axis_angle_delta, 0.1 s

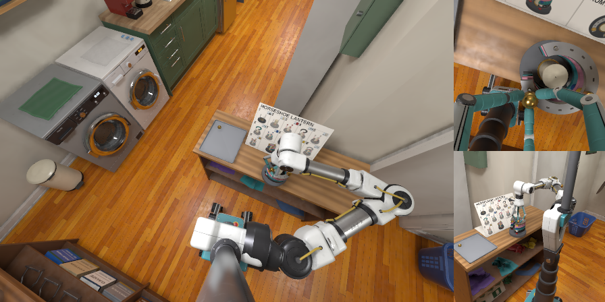R 391 -154 160, 0 0 -100, -37 -93 0, 20, tips 0 -15 198, 15 8 199, -15 9 199. Base. Camera 59 7 1012, 40 11 -91, 25 -97 0

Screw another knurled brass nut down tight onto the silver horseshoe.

position: 0.6 0.1 -0.4; rotation: 0.38 -0.78 -0.49 0.1; gripper: 0.5; thumb: 0.0 0.6 -0.2; index: -0.9 -0.5 -0.3; middle: 0.9 -0.5 -0.3
base: 0.0 0.0 0.0
